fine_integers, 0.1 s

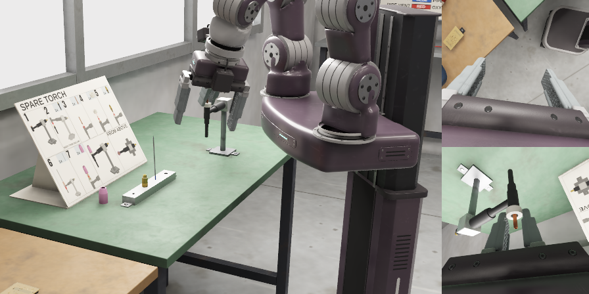R 200 -508 988, 20 -46 -87, 91 41 0, 24. L 370 248 1137, 17 -23 -96, -98 -3 -17, 94. Base. Camera 617 1361 1445, -23 -92 -30, -97 23 3
20046,-50759,98801,14592,22458,-3929,2429,37019,24784,113689,21777,-21614,4461,9400,0,0,0

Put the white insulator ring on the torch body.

20024,-50724,98330,14589,22452,-3934,1864,37018,24791,113685,21779,-21615,4444,9400,4,-4,-1
